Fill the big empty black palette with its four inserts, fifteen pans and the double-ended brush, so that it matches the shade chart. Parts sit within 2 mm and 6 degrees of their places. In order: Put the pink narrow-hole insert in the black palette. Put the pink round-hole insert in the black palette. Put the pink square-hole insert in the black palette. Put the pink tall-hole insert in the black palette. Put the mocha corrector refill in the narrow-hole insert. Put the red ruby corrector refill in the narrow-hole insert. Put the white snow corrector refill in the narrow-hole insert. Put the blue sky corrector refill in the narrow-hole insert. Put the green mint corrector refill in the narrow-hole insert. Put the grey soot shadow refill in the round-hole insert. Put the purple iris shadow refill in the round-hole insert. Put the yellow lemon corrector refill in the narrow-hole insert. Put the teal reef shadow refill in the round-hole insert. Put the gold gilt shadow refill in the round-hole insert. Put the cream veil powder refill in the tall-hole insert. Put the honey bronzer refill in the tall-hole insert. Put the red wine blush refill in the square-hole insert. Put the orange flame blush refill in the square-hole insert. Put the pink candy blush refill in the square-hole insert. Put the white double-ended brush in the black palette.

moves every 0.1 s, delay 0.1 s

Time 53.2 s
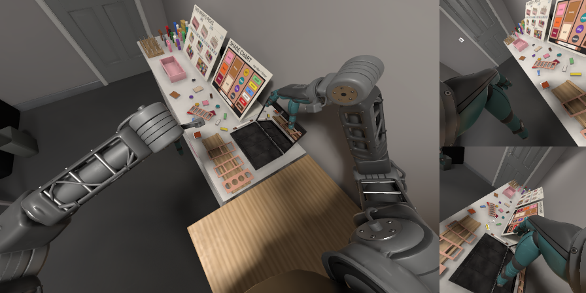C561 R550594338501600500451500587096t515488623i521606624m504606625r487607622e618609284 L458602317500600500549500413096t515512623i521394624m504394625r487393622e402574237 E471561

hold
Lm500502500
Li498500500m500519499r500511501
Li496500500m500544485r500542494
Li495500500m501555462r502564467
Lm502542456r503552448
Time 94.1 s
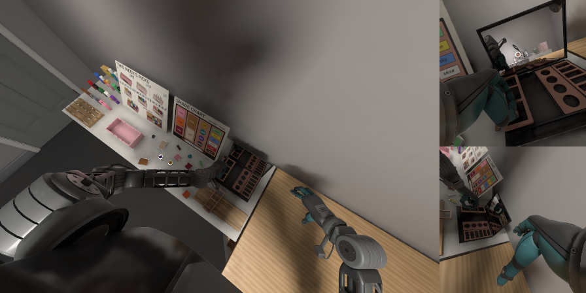C569 R582657248500600500482500598096t515488623i521606624m504606625r487607622e575625137 L507717295525596491453504412000t517464606i519448608m506455563r490457556e400636271 E535569

L499503500493500492500
L498506501494500493500
L499508501
L500508500
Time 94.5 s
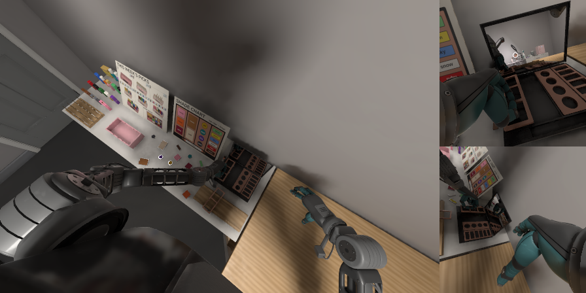C569 R582657248500600500482500598096t515488623i521606624m504606625r487607622e575625137 L507719295532594485453502412000t517464606i519448608m506455563r490457556e399635272 E535569

L500506500
L501503502
L502502502
L502502502501500499500
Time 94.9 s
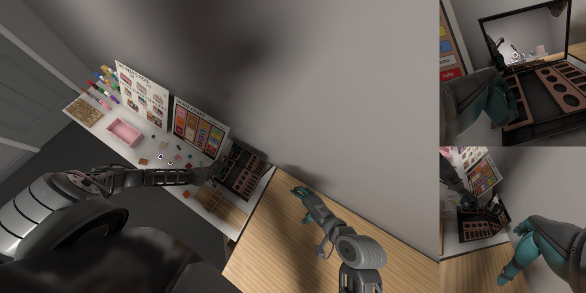C569 R582657248500600500483500598096t515488623i521606624m504606625r487607622e575625137 L507721295532594485453502412000t517464606i519448608m506455563r490457556e400635271 E535569

L500503500502500498500
L498502501
L497501502502500500500
L498501501503500503500
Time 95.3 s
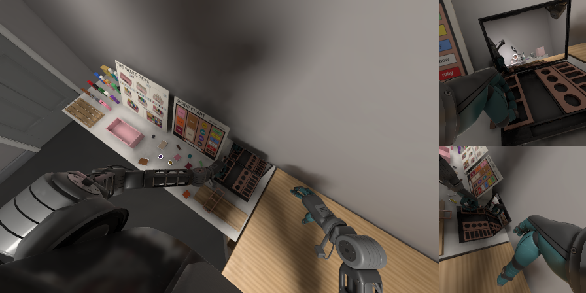C569 R582657248500600500483500598096t515488623i521606624m504606625r487607622e575625137 L507722296533593487453505412000t517464607i519448608m506455563r490457556e400636270 E535569

L500502500503500505500t501496498i501505497
L500501500502500504500t500499499i500502499
Lt500501500i500499500
Lt500503500i500496500
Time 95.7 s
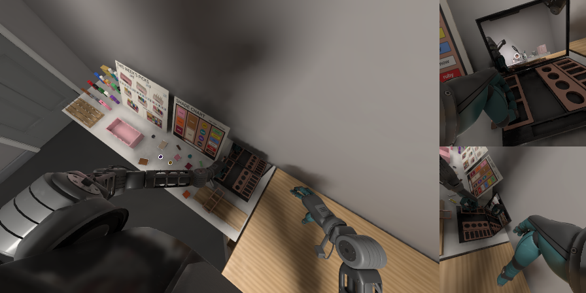C569 R582657248500600500482500598096t515488623i521606624m504606625r487607622e575625137 L507723296529595490453505412000t517465606i519448608m506455563r490457556e401636270 E535569

Lt500506500i499494500
Lt500503500i499492500m500501505r500502504
Lt500499500m500501506r500503506
Lt500498500m500500506r500503507
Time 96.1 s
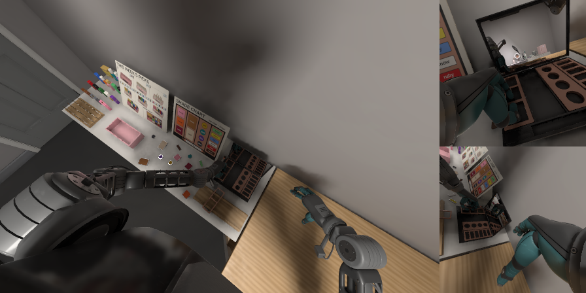C569 R582657248500600500482500598096t515488623i521606624m504606625r487607622e575625137 L507723296529595490453505412005t517468606i518440608m506456567r490459559e401636270 E535569

L500499500m500500506r500501506
L500493500m500500505
L500487500m500501504
L500488500m500500502r500499501
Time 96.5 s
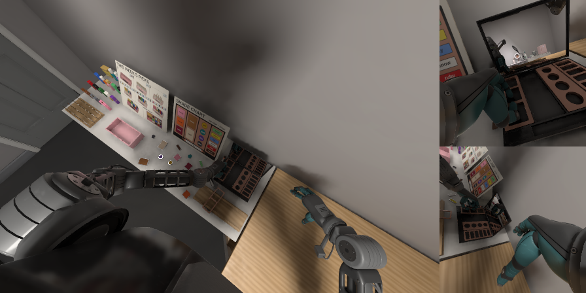C569 R582657248500600500482500598096t515488623i521606624m504606625r487607622e575625137 L507719296529595490453505412004t517467606i518439608m507457573r490460565e400636271 E535569

hold
hold
hold
L496494489502502503500
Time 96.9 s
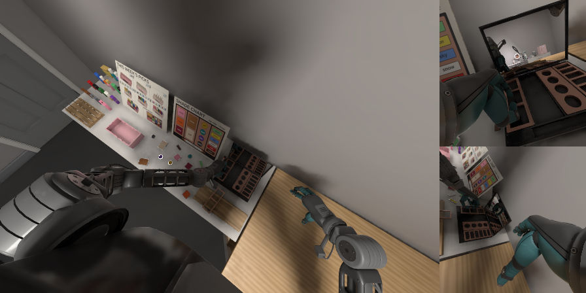C569 R582657248500600500483500598096t515488623i521606624m504606625r487607622e575625137 L507719296529595490453505412005t517467606i518439608m507456574r490459566e399635271 E535569

L492488476503504505500
L486486459504505508500
L483488449504506510500e487498483
L481493442505507512500e489500478
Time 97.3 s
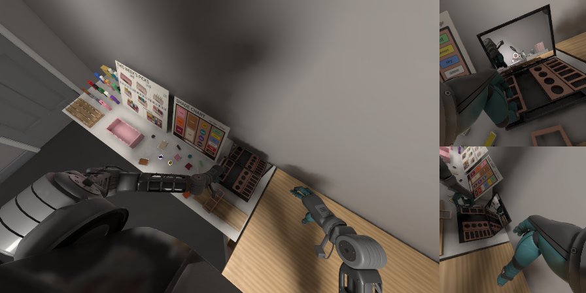C569 R582657248500600500482500598096t515488623i521606624m504606625r487607622e575625137 L502714282519598493447504415005t517467606i518439608m507456574r490459566e394634267 E535569

L481498442505508512500
L483503448505507511500
L486506456504506509500
L490508469503504506500
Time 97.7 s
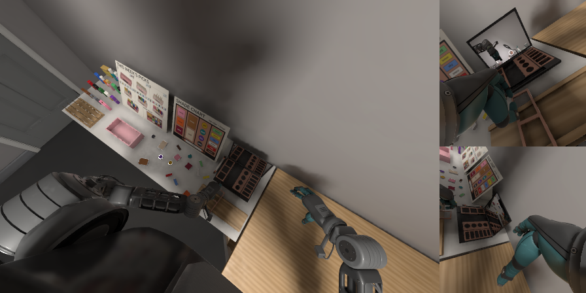C569 R582657248500600500482500598096t515488623i521606624m504606625r487607622e575625137 L494714261504600499439501421005t517467606i518439608m507456574r490459566e393635259 E535569

L493508481502503504500
L497506491
hold
hold
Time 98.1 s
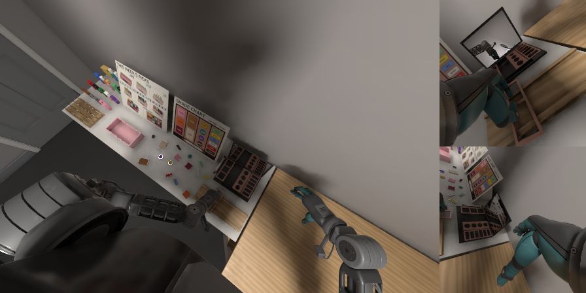C569 R582657248500600500482500598096t515488623i521606624m504606625r487607622e575625137 L492717256500600501436501423005t517467606i518439608m507456574r490459566e393635257 E535569

hold
L499507500
L499513500
L499513500
L500508500
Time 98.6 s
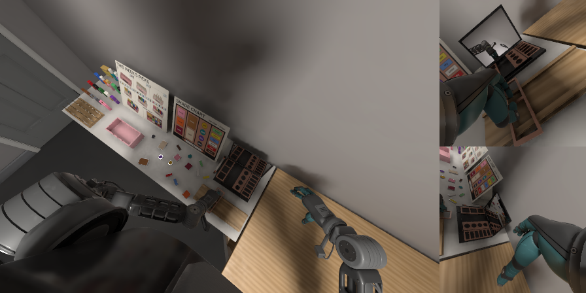C569 R582657248500600500483500598096t515488623i521606624m504606625r487607622e575625137 L492720256500600500436500423005t517467606i518439608m507456574r490459566e394636256 E535569

hold
hold
hold
Lt500495500i500505500
hold
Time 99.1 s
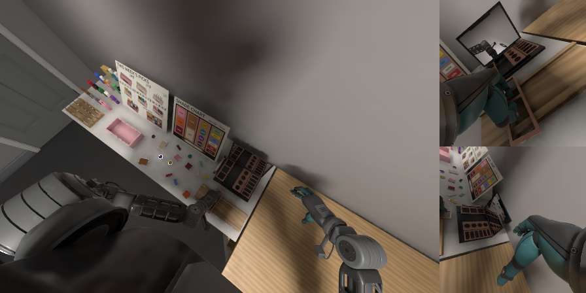C569 R582657248500600500482500598096t515488623i521606624m504606625r487607622e575625137 L492721256500600500436500423004t517467606i518439608m507456574r490459566e394636256 E535569

Lt500496500i501506500
Li501506500
Li501506499
Lt500502499i500501498
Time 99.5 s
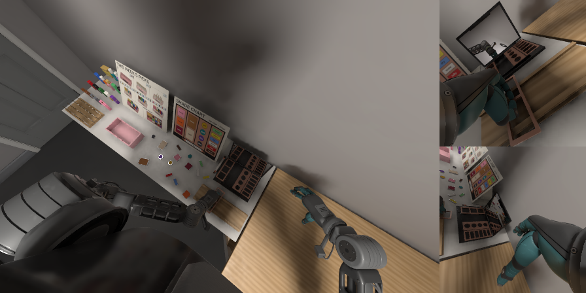C569 R582657248500600500482500598096t515488623i521606624m504606625r487607622e575625137 L492721256500600500436501423000t517463607i519446609m507456574r490459566e394636256 E535569

Lt501499498i501502497m500500498r500500498
Lt501496497i501503497m500500497r500500497
L500497500m500500497
L500491500t500495498i500504499m500500497r500500497
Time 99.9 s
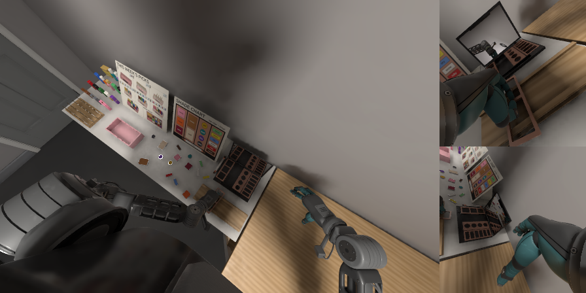C569 R582657248500600500483500598096t515488623i521606624m504606625r487607622e575625137 L492721256500600500436500423000t518463605i520446607m507456571r490459563e394636256 E535569

L500485500m500500497r500500497
L500482500i500505498m500500497
L504483505499499500500t501495498m500500497r500499497
L512485514498498498500i501506497m500500497
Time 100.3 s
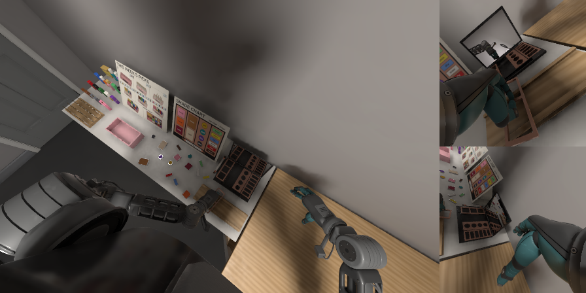C569 R582657248500600500482500598096t515488623i521606624m504606625r487607622e575625137 L492715256500600500437500423000t517463606i519446608m507456568r490459560e392635257 E535569

L522489527497496496500m500500497r500499497
L531493538495495494500
L536498544494494494500m500499497r500499498
L539502547494493493500
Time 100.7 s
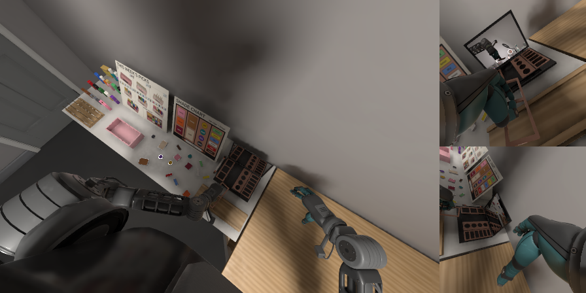C569 R582657248500600500483500598096t515488623i521606624m504606625r487607622e575625137 L501712267506600495441500419000t517463606i519447608m507456565r490458557e398637262 E535569

L536506544495493493500
L533509540495494493500
L527510533496495495500
L523510527496496495500e522509489
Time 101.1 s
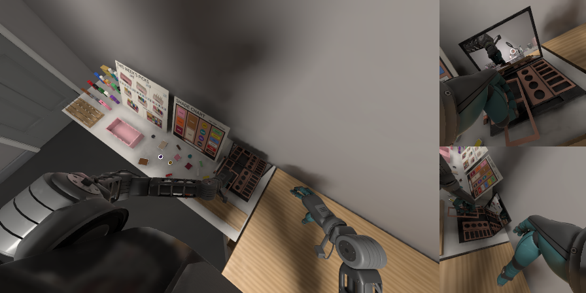C569 R582657248500600500483500598096t515488623i521606624m504606625r487607622e575625137 L516714284516598488448498414000t517463606i519447608m507455563r490457556e409640268 E535569

L517509519497497496500e520513462
L510509511e519513446
L503507506500499499500e515509455
hold
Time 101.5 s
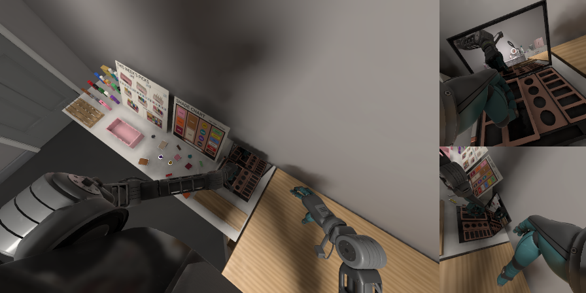C569 R582657248500600500483500598096t515488623i521606624m504606625r487607622e575625137 L522718291520597485451497413000t517463606i519447608m507455563r490457556e416645252 E535569

hold
hold
hold
hold
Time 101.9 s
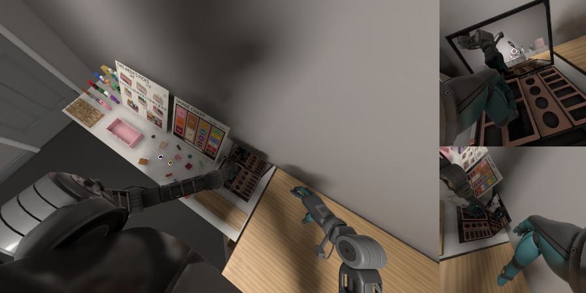C569 R582657248500600500482500598096t515488623i521606624m504606625r487607622e575625137 L522718291520597486451498413000t517463606i519447608m507455563r490457556e417645251 E535569

hold
L499500500500499500500
L499501500
L498505501e495498515
L497508502500500499500e493497526
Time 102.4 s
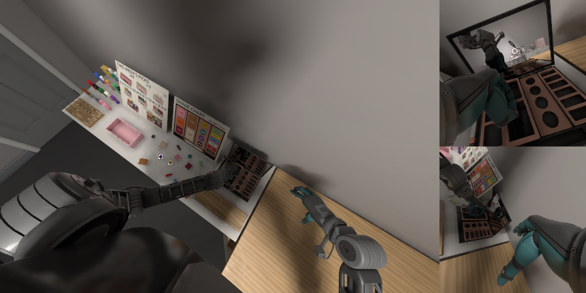C569 R582657247500600500482500598096t515488623i521606624m504606625r487607622e575625137 L522719291521597486452497412000t517463606i519447608m507455563r490457556e416645252 E535569

L496508504
L499506501499500499500
L502503499
L502501501
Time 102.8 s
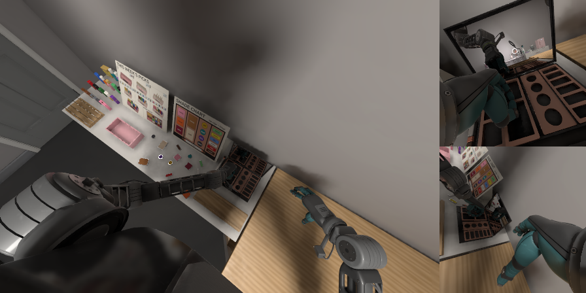C569 R582657248500600500483500598096t515488623i521606624m504606625r487607622e575625137 L521722292522596486452498412000t517463606i519447608m507455563r490457556e415644257 E535569

L501502501501500500500
L501503501502500499500
L502502499
L502501498501500499500
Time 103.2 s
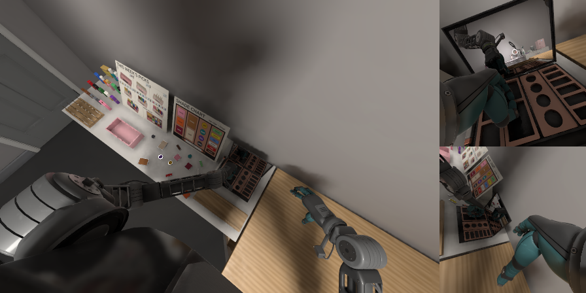C569 R582657248500600500482500598096t515488623i521606624m504606625r487607622e575625137 L522722292523597487452500412000t517463606i519447608m507455563r490457556e416644256 E535569

L502502499499500497500
L500503500497500495500t501496498i501504498
L499502500497500495500t500499499i500501499
Lt500501500i500499500
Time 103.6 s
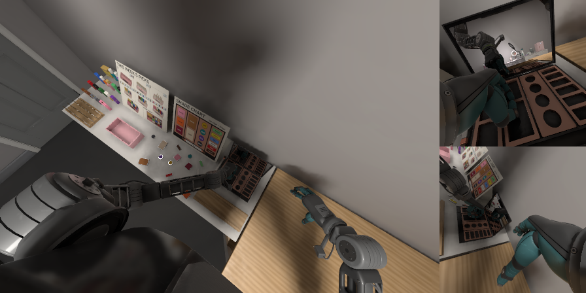C569 R582657248500600500483500598096t515488623i521606624m504606625r487607622e575625137 L522723292528595485452500412000t517464606i519447608m507455563r490457556e415644257 E535569

Lt500504500i499497500
Lt500506500i499495500
Lt500503500i499493500m500500502r500501501
Lm500501506r500501505
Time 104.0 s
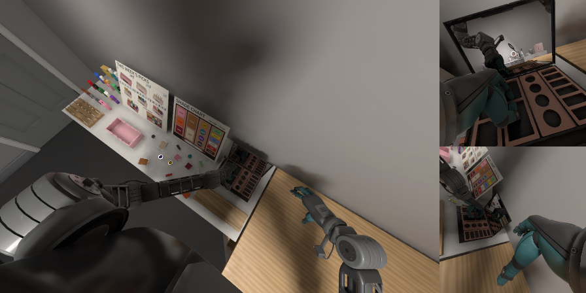C569 R582657248500600500482500598096t515488623i521606624m504606625r487607622e575625137 L522723292528595484452500412005t517468606i518441608m507455564r490458557e415644257 E535569

Lm500502507r500502506
L501498500m500501507r500502506
L502492500m499500506r500501505e495496521
L502486500500501500500t500499501e491487554
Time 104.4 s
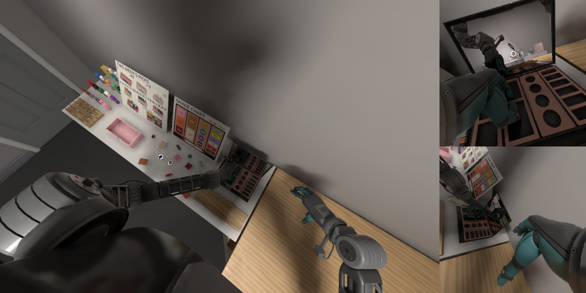C569 R582657247500600500483500598096t515488623i521606624m504606625r487607622e575625137 L523721291528595484452500412005t517467606i518439608m506457572r490460564e414644259 E535569

L498489502e492485555
Lr500500501e496490531
hold
hold
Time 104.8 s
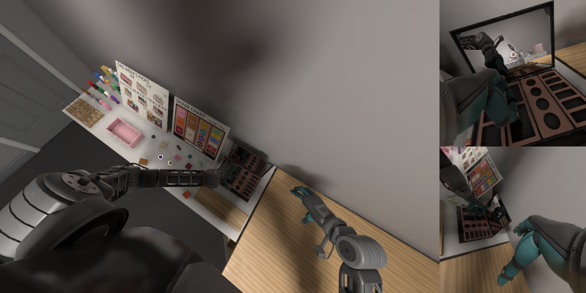C569 R582657247500600500483500598096t515488623i521606624m504606625r487607622e575625137 L522719292528595484452500412004t517466607i518438608m506457573r490460566e412640273 E535569

L500499501
L499498500501502499500t500510499i499491499
L497496500504507497500t497517501i498484499
L494494500507513494500t498516500i498485499
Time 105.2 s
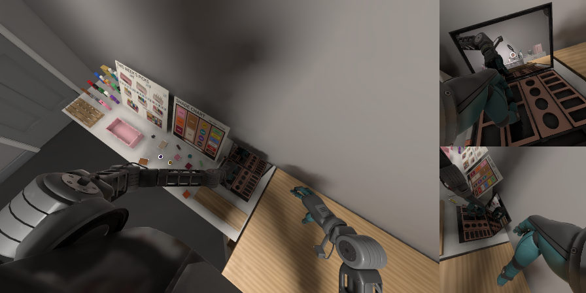C569 R582657248500600500482500598096t515488623i521606624m504606625r487607622e575625137 L522718292529595485448503414016t517475607i517430608m506457574r490460566e411639274 E535569

L491491501510520492500
L488488503512524491500
L485487504513525491500t501501500
L482487504512526491500e477479520
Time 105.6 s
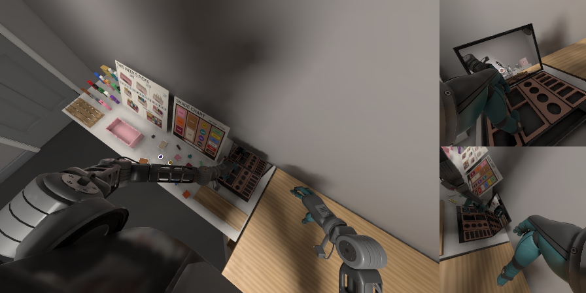C569 R582657248500600500482500598096t515488623i521606624m504606625r487607622e575625137 L517713293537592491424524439030t516484607i516422607m506456574r490460566e402633279 E535569

L479488504512526493500e479478520
L475489507512527494500
L472492506511527496500
L468494508511528497500
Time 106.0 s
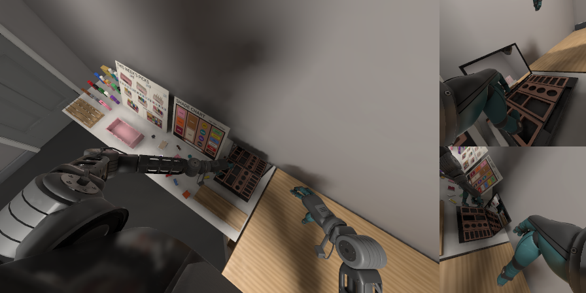C569 R582657247500600500482500598096t515488623i521606624m504606625r487607622e575625137 L507709295540591491410537476030t516484607i516422607m506456574r490460566e393626285 E535569

L465494512511528498500
L461496513510527500500
L457498516510527502500e488480515
L454500520510527503500e491478518
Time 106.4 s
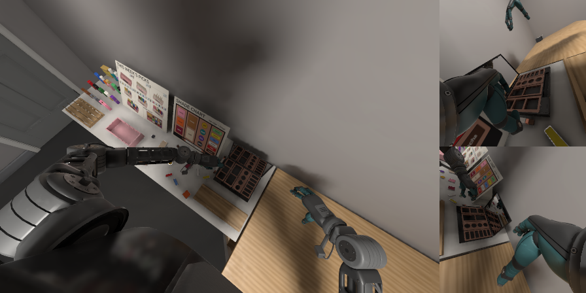C569 R582657248500600500482500598096t515488623i521606624m504606625r487607622e575625137 L493708300537593490408538511030t516484607i516422607m506456574r490460566e387619288 E535569

L449502525510527505500e493478519
L447503528510526506500e496480518
L446505532509525508500
L447505534508523509500
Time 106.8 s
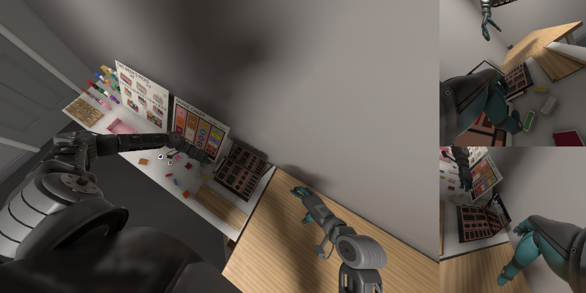C569 R582657248500600500482500598096t515488623i521606624m504606625r487607622e575625137 L472709311526596492416527548030t516484607i516422607m506456574r490460566e384610294 E535569

L449507536507520509500
L450509537507518509500
L451512537506516510500
L454514535506515510500
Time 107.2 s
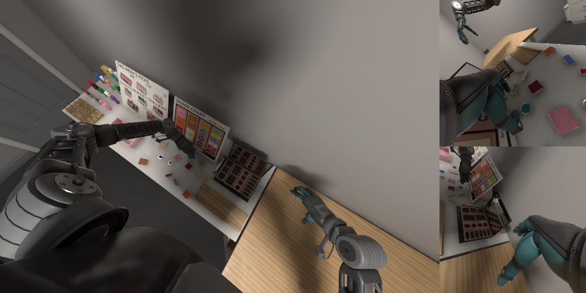C569 R582657248500600500483500598096t515488623i521606624m504606625r487607622e575625137 L448713328510599497431510572030t516484607i516422607m506456574r490460566e387608299 E535569

L460517530504512509500e517505511
L469519523503510508500
L480517515502507506500
L489513508501504504500
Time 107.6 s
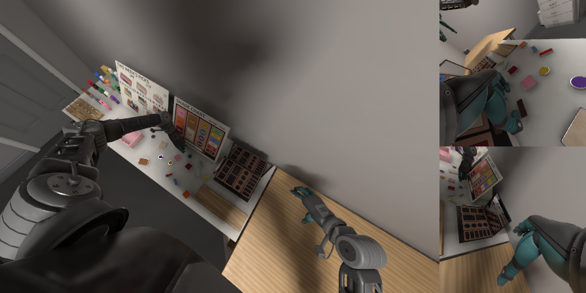C569 R582657248500600500483500598096t515488623i521606624m504606625r487607622e575625137 L436720336501600499440501580030t516484607i516422607m506456574r490460566e393611302 E535569

L495507503501502502500
hold
hold
L500505500
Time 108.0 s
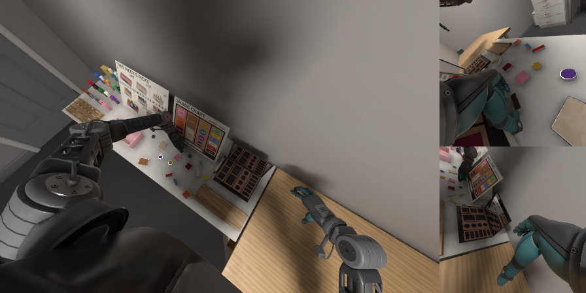C569 R582657248500600500482500598096t515488623i521606624m504606625r487607622e575625137 L435721337500600500441500581030t516484607i516422607m506456574r490460566e395612302 E535569

L499509499500501500500
L500510499
L500506499t500495499i500505500
L500503500
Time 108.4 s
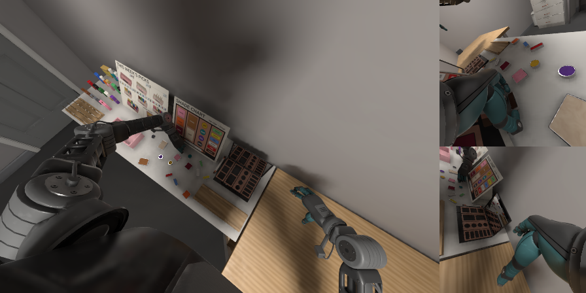C569 R582657248500600500483500598096t515488623i521606624m504606625r487607622e575625137 L435724336500600500442500582029t516483607i516423607m506456574r490460566e397614302 E535569

L500501500
Li500500501
Li500502500
Lt500497500i500505499m500500498r500500498
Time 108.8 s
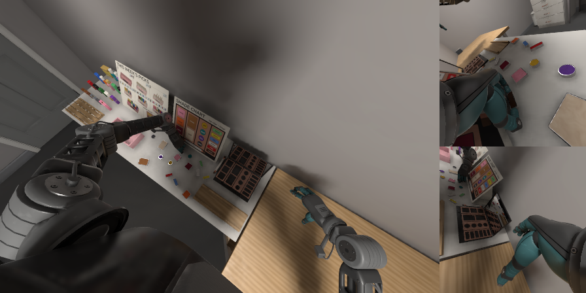C569 R582657248500600500482500598096t515488623i521606624m504606625r487607622e575625137 L435724336500600500442500582024t516480606i516425608m506456574r490460566e397614302 E535569

L500500500t500495499i501507498m501500497r500500497
L500495500i501506498
L502489499t501494498i501506498m500500497r500500497
L512487492501499500500t501494499m500500497r500500497
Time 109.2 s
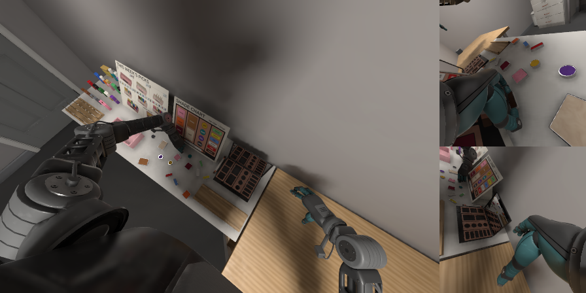C569 R582657248500600500482500598096t515488623i521606624m504606625r487607622e575625137 L436722336500600500442500582023t516480606i517427607m507456571r490460563e396613302 E535569

L524489483502497499500m500500497
L540492471502496499500m500500497r500499497
L550492464503495499500e491494497
L557493459503494498500m500500497r500499497e496498499
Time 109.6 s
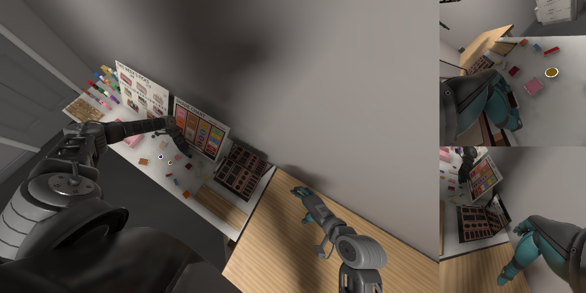C569 R582657248500600500482500598096t515488623i521606624m504606625r487607622e575625137 L450719327500600503438497579023t516480606i517427607m506456567r490459559e391610301 E535569

L558493459504494498500
L558495459504494498500m500500497r500499498
L559496460504494498500
L558497459504494498500
